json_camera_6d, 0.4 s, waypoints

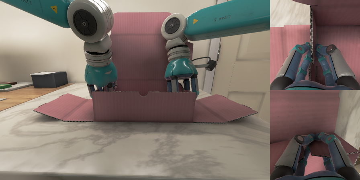R 134 43 319, 7 100 -5, -74 2 -68, 2, tips 0 -7 124, 8 0 123, 0 8 121, -8 0 123. L -93 27 360, -6 76 65, 74 -40 54, 2, tips 0 7 123, 8 0 123, 0 -8 124, -8 0 123. Base. Head 6 15. Camera 144, 0 -97 -26
{"right": {"position": [0.134, 0.043, 0.319], "rotation": [0.673, -0.083, -0.735, -0.736, 0.022, -0.676], "gripper": 0.002, "thumb": [0.000, -0.007, 0.124], "index": [0.008, 0.000, 0.123], "middle": [0.000, 0.008, 0.121], "ring": [-0.008, 0.000, 0.123]}, "left": {"position": [-0.093, 0.027, 0.360], "rotation": [-0.667, -0.510, 0.543, 0.743, -0.401, 0.536], "gripper": 0.002, "thumb": [0.000, 0.007, 0.123], "index": [0.008, 0.000, 0.123], "middle": [0.000, -0.008, 0.124], "ring": [-0.008, 0.000, 0.123]}, "base": [0.000, 0.000, 0.000], "head": [0.103, 0.261]}

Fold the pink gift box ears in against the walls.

{"right": {"position": [0.135, 0.046, 0.319], "rotation": [0.668, -0.084, -0.739, -0.740, 0.027, -0.672], "gripper": 0.000, "thumb": [0.000, 0.002, 0.118], "index": [-0.006, 0.000, 0.115], "middle": [0.000, -0.002, 0.116], "ring": [0.007, 0.000, 0.115]}, "left": {"position": [-0.093, 0.041, 0.357], "rotation": [-0.651, -0.624, 0.432, 0.757, -0.499, 0.421], "gripper": 0.000, "thumb": [0.000, -0.003, 0.117], "index": [-0.006, 0.002, 0.115], "middle": [0.001, 0.006, 0.115], "ring": [0.004, 0.002, 0.115]}, "base": [0.000, 0.000, 0.000], "head": [0.103, 0.261]}
